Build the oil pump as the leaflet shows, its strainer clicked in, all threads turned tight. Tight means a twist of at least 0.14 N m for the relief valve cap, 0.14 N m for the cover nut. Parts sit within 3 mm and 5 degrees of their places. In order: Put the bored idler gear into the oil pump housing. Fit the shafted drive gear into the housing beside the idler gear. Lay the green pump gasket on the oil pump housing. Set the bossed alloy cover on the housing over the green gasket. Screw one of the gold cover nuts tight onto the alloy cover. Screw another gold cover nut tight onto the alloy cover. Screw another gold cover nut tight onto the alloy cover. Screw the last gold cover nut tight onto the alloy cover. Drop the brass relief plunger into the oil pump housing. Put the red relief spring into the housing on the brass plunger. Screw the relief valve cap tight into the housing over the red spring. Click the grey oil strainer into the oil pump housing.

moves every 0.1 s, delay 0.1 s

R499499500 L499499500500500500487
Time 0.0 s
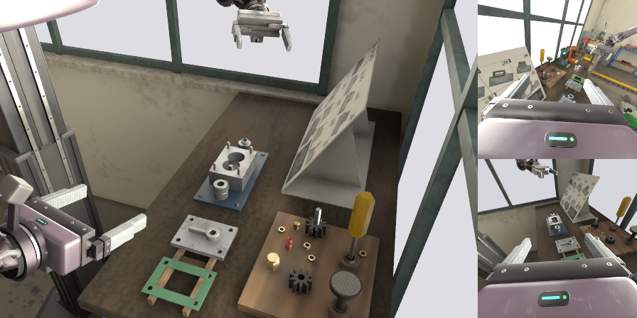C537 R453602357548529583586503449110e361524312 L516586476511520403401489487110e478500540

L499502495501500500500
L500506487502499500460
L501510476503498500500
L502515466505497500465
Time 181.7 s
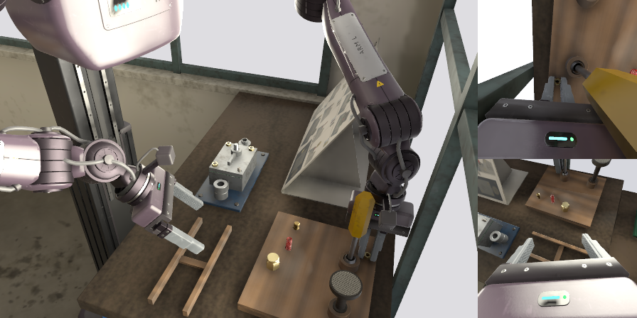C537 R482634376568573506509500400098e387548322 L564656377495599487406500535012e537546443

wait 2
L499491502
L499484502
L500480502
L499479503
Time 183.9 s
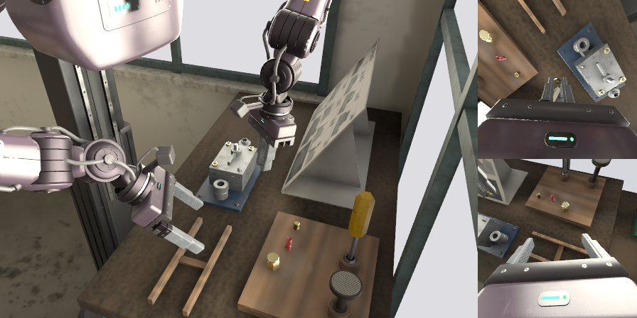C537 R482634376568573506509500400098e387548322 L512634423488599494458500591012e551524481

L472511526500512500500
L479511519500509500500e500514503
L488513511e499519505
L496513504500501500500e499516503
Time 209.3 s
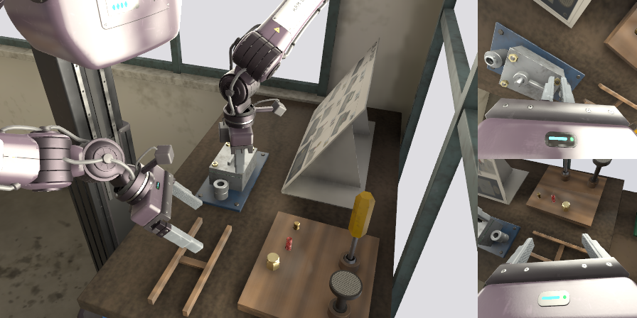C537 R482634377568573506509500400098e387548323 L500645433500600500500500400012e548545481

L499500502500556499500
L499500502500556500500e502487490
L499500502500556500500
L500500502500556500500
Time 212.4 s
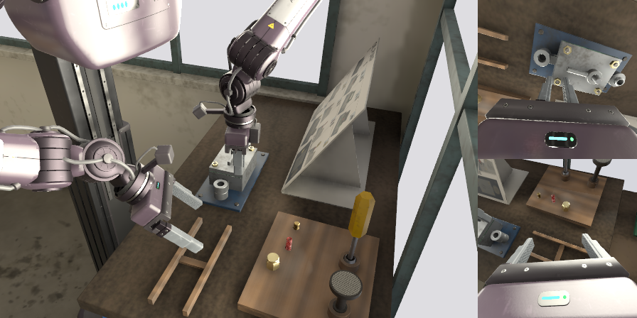C537 R482634377568573506509500400098e386548323 L500645432500600500515500599020e549531469

L500499501500461499500
L501500502500447499500
L500500502500444500500
L500499501500444500500
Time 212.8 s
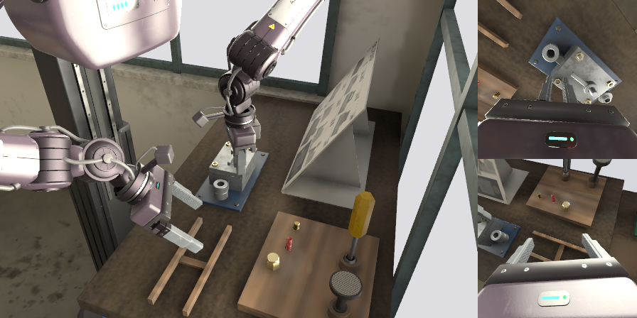C537 R482634377568573506509500400098e386548323 L501645433500600500466500594020e549535472

L500499500500443500500
L500500500500443500500e500510510
L499500501500444500500
L499500501500444500500
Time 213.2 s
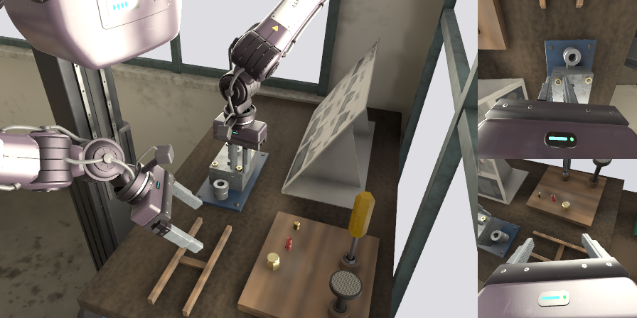C537 R482634377568573506509500400098e386548323 L501645433500600500406500534020e549541478

L499500501499443500500
L500499501500443499500e499509508
L500499501500444500500
L499500501500444500500
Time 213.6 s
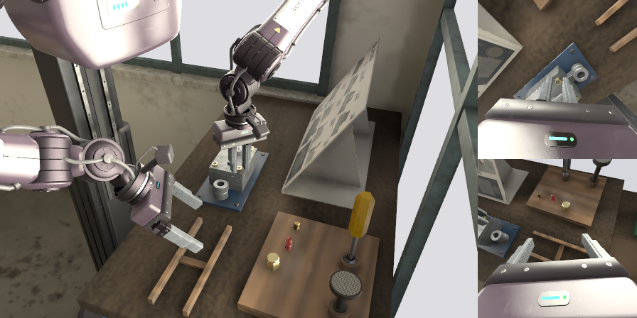C537 R482634377568573506509500400098e386548323 L501645433500600500414500450020e548546482

L499500501500444500500
L499499500500443500500e498507504
L500499501500443500500
L500500501500444500500
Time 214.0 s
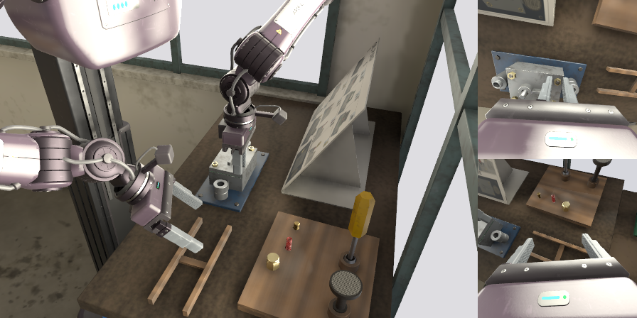C537 R482634377568573506509500400098e386548323 L501645433500600500483500402020e546550485

L500500501500444500500
L499499501500443500500e498504501
L499499501500443500500e501497496
L499499500500444500500
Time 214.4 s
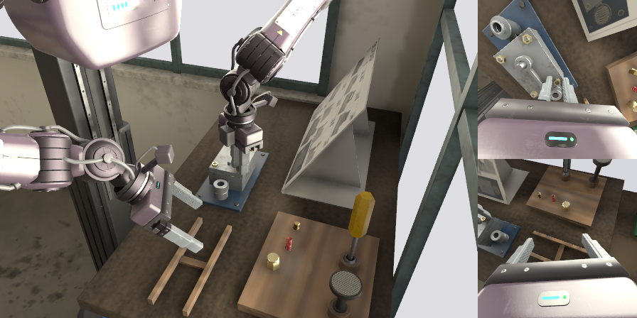C537 R482634377568573506509500400098e386548322 L501645433500600500564500423020e545553488

L499500501500444500500e500499498
L500500502500443500500e501496498
L500499501500443500480
L499500501500459500500
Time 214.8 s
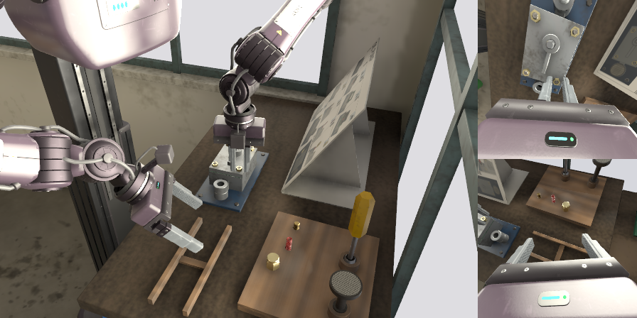C537 R482634377568573506509500400098e386548323 L501644433500600500599500511020e545553487

L499500501500482500500
hold
hold
hold
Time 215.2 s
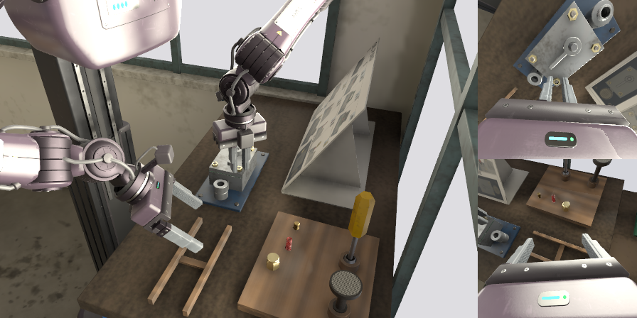C537 R482634377568573506509500400098e386548323 L500645433500600500593500537012e545554488

hold
L501499501500514500500
L501500501500536500500
L501500501500550499500e504491493
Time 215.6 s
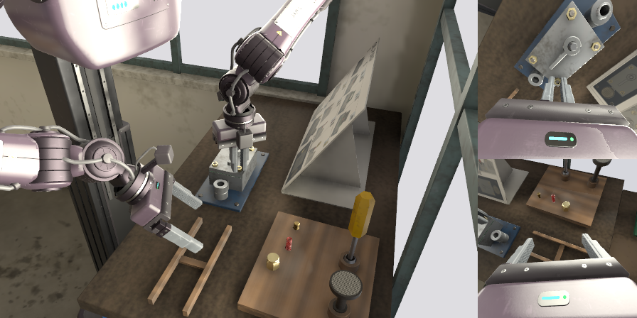C537 R482634377568573506509500400098e386548323 L500645433500600500596500529012e545554488

L501500501500554499500
L501500501500554500500
L501500501500554500500e504490493
L501500501500555499500
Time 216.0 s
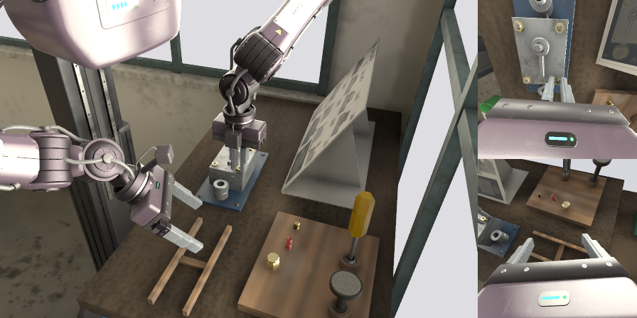C537 R482634377568573506509500400098e387548323 L500645433500600500588500453012e546551485

L501500501500555499500
L501500501500554500500e503489492
L501500501499554500500
L501500501499555499500
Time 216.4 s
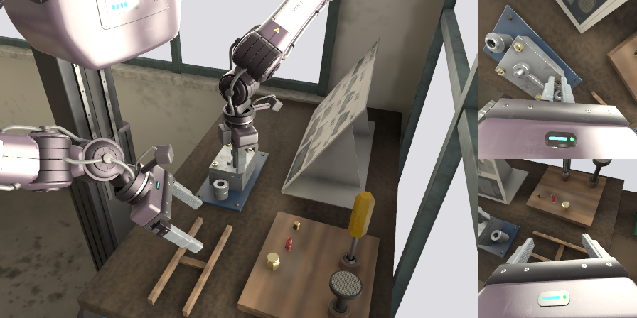C537 R482634377568573506509500400098e386548323 L500645433500600500525500403012e548546482

L501500501500554499500e502489489
L501500501500554500500
L501500501500554500500
L501500501500554499500e503487489
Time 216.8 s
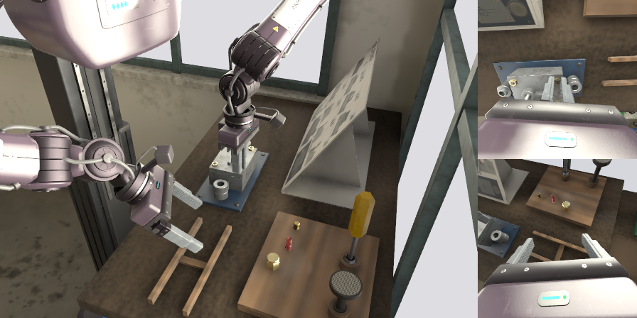C537 R482634377568573506509500400098e387548323 L500645433499600500445500416012e549542478

L501500501499554499500
L501500501500555500500
L501500501500555500500e500492493
L501500501499554500500e500495498
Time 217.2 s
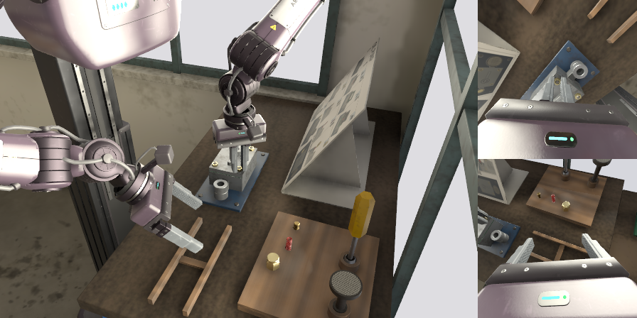C537 R482634377568573506509500400098e386548323 L500645433500600500401500483012e549537474

L501500501499554500500e499496497
L501500501500555499500e500501499
L501500501500555499500
L501500501500554500500e501500502
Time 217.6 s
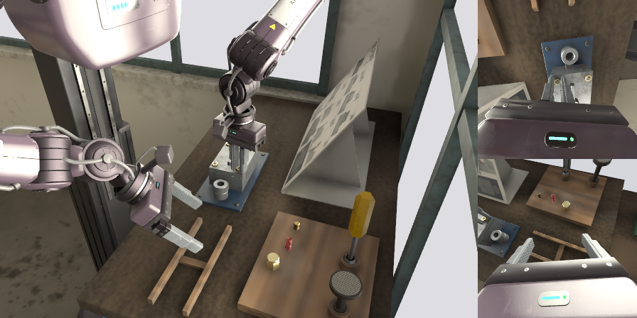C537 R482634377568573506509500400098e386548322 L500645433500600500428500570012e549535472

L501500501500553500500
L501500501499553500500
L501500501500554500500
L501500501500540499500
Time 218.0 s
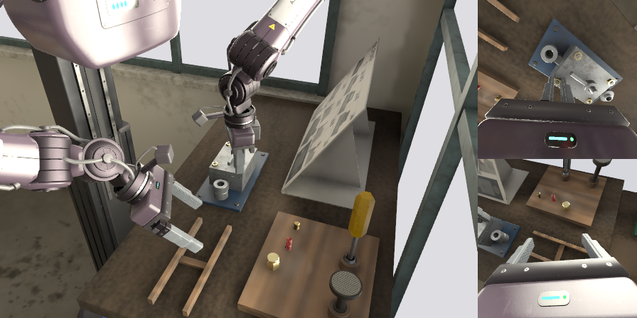C537 R482634377568573506509500400098e387548323 L500645433500600500491500600012e549534471

L501500501500517499500
hold
hold
L501500501500500500510
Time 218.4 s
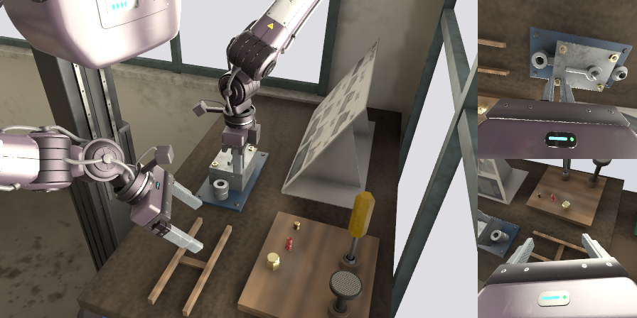C537 R482634377568573506509500400098e387548323 L500645433500600500527500596012e549531469

L501500501500500500508
hold
hold
hold
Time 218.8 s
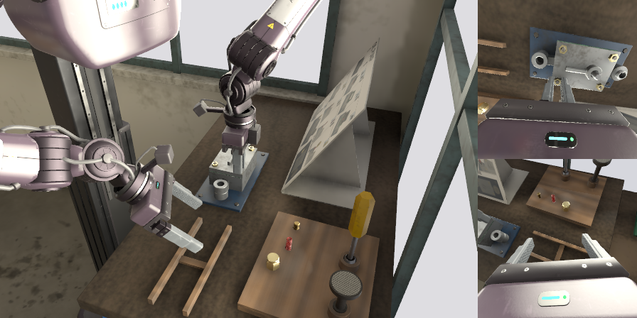C537 R482634377568573506509500400098e387548323 L501645432500600500527500596022e549531469

hold
L499499502500495499500
L499499502500474500500
L499500501499453500500
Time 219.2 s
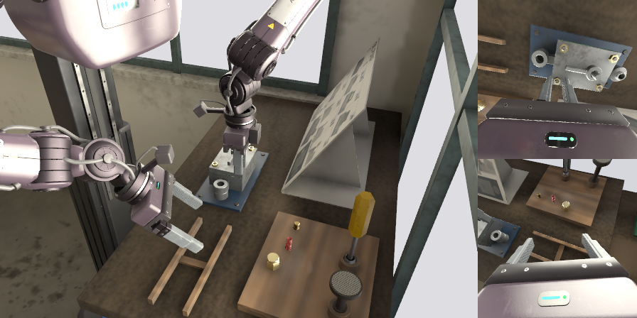C537 R482634377568573506509500400098e387548323 L500645433500600500510500600020e549533470

L500500501499444500500
L500500501500443500500
L500500501500444500500
L500500501500444500500
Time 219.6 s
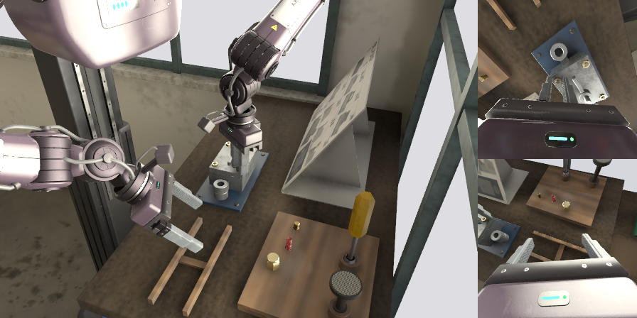C537 R482634377568573506509500400098e387548323 L501645433500600500439500579020e549537475

L499499501500443500500e499510508
L499499501500443500500
L499500501500444500500
L500500501500444500500
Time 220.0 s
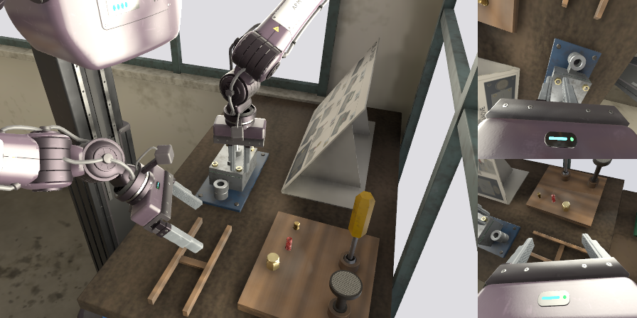C537 R482634377568573506509500400098e386548322 L501645433500600500400500504020e548543479

L500500501500443500500
L499500501500443500500e497509506
L499499501500444500500
L499499501500444500500
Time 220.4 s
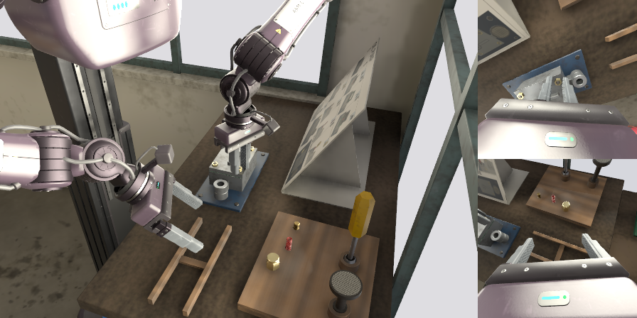C537 R482634377568573506509500400098e386548322 L501645433500600500433500426020e547548483

L499500501500443500500
L500500501500443499500e497508504
L500500500500444500500
L499500500500444500500
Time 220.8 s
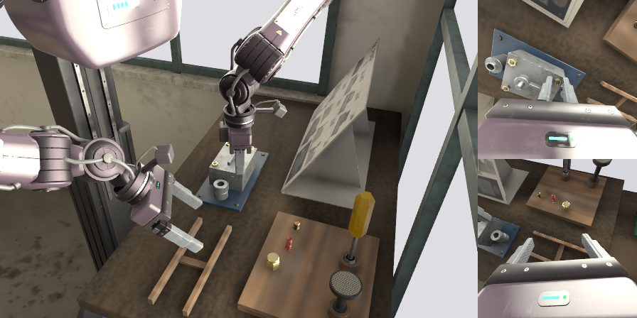C537 R482634377568573506509500400098e386548323 L501645433500600500513500401020e546552487

L500499501500443500500e500500499
L500499501500443500500e502496497
L499500501500444500500
L499500501500444500500e500500499
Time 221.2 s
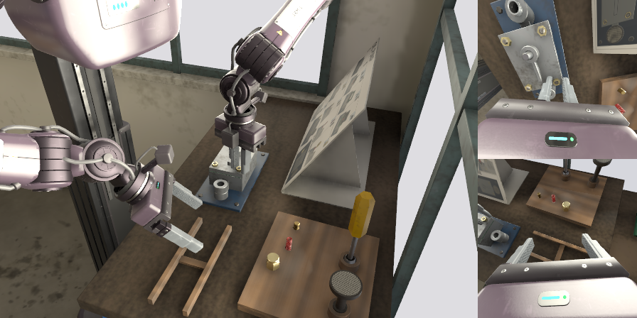C537 R482634377568573506509500400098e386548323 L501645433500600500584500446020e545553487

L500499501500443500500e501498498
L500499501500449500480
L499500501500470500500
L499500501500490500500
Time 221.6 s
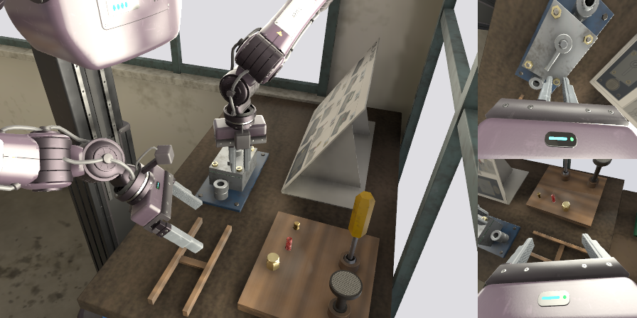C537 R482634377568573506509500400098e386548322 L501645433500600500598500521020e545554488

hold
hold
hold
L501499501500505500500
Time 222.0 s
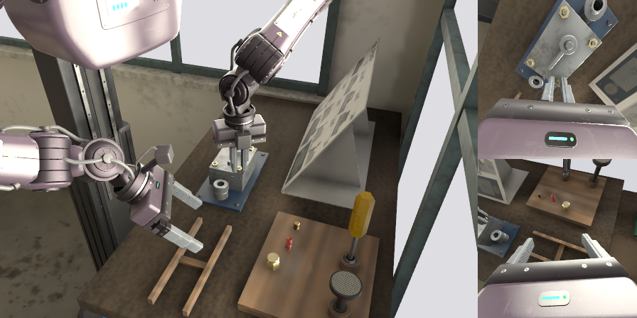C537 R482634377568573506509500400098e386548323 L500645433500600500597500525012e544555488

L501499501500525500500
L501499501500544499500e504491494
L501500501500551499500
L501500501500553500500
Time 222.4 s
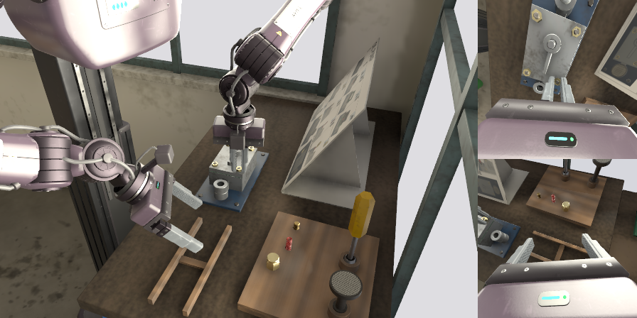C537 R482634377568573506509500400098e386548323 L500645433500600500598500479012e545553487

L501500501500553500500e504490494
L501500501499552500500
L501500501499553499500
L501500501500553499500e504490491
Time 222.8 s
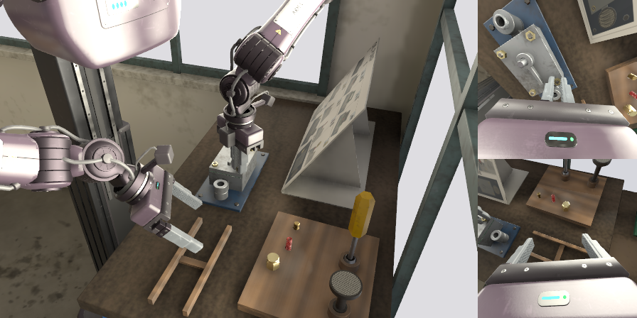C537 R482634377568573506509500400098e387548323 L500645433499600500553500415012e547549485

L501500501500553499500
L500500501500553499500
L500500501500553500500e503489491
L500500501500552500500
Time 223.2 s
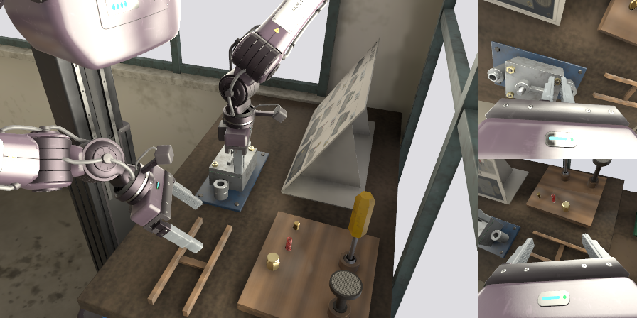C537 R482634377568573506509500400098e387548323 L500645433500600500475500403012e548545481

L501500501500552500500
L501500502499552500500e502486492
L501500502499552500500
L501500502500553499500
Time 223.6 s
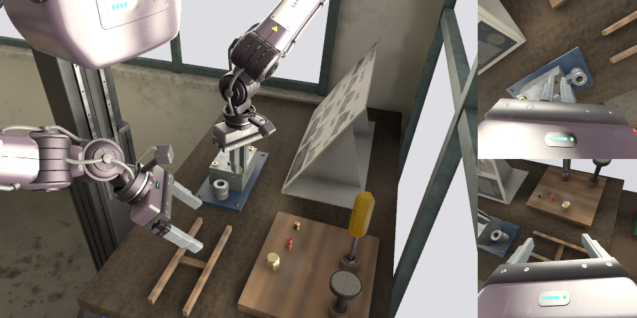C537 R482634377568573506509500400098e386548322 L500645432500600500413500451012e549540477

L501500502500553499500
L501500502500552500500e500495496
L501500502500552500500e500498499
L501500502500552500500e500497498
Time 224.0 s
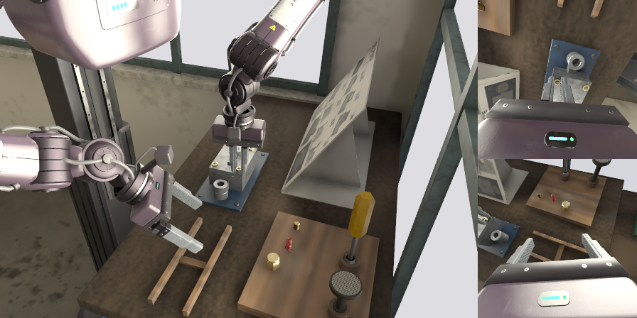C537 R482634377568573506509500400098e386548322 L500645432500600500404500529012e549536473

L501500502500552500500e500499500
L501500502500552499500e500501500
L501500502500552499500e501502502
L501500502500553500500
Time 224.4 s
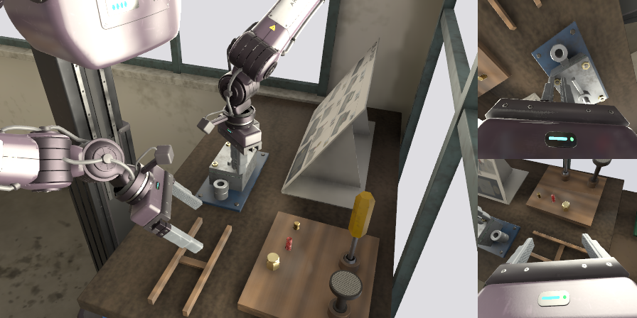C537 R482634377568573506509500400098e387548322 L500645432500600500455500589012e549536473

L501500501500553500500
L501500501500547499500
L501500501500527499500
L501500501500509500500
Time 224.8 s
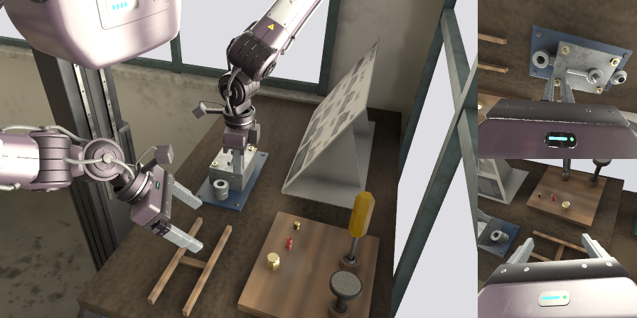C537 R482634377568573506509500400098e386548323 L500645433500600500526500597012e549533470

hold
hold
L501500501500499499510
L501500501500499499508
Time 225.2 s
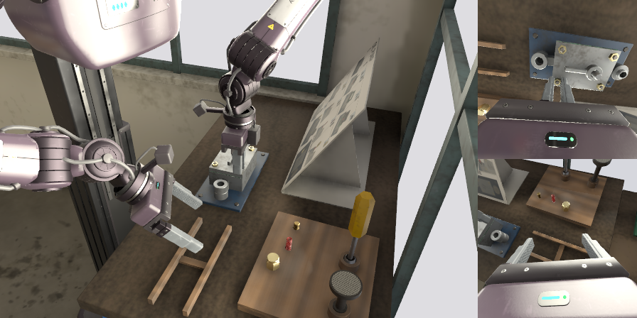C537 R482634377568573506509500400098e386548323 L500645433500600500529500596012e549532469

hold
hold
L500499501500494500500
L499499501500473500500
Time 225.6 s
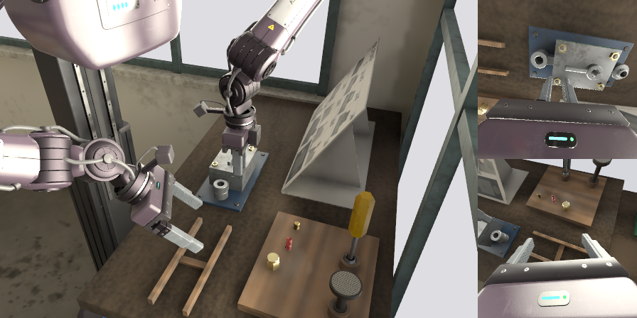C537 R482634377568573506509500400098e386548323 L501645433500600500527500596020e549532469

L499500502500453500500
L500500502499445500500
L500500501499443500500
L499500501500443500500
